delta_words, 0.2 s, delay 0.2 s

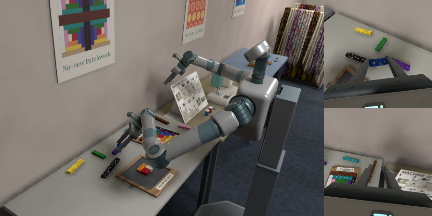R 92 793 1956, -50 82 28, 49 0 87, 45. L -187 1013 1448, -62 78 -8, -13 0 99, 69. Base. Camera 1106, 3 46 89, 100 -7 0

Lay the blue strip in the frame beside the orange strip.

L right 51 up 4 near 64 ccw 22 tipright 1 close 5 B500500500
